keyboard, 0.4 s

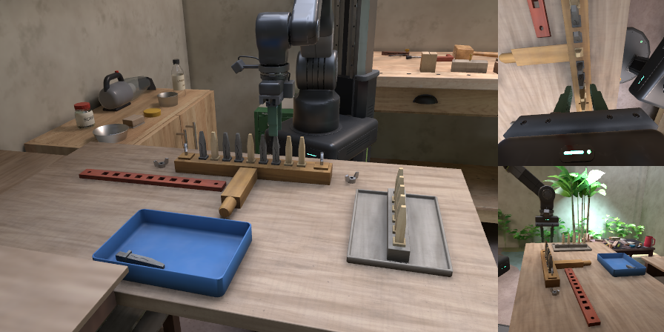R 49 341 962, 0 100 0, 26 0 96, 34. Base. Camera 469, -2 41 91, 100 4 0

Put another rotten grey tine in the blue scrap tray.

> d1 f17 w1
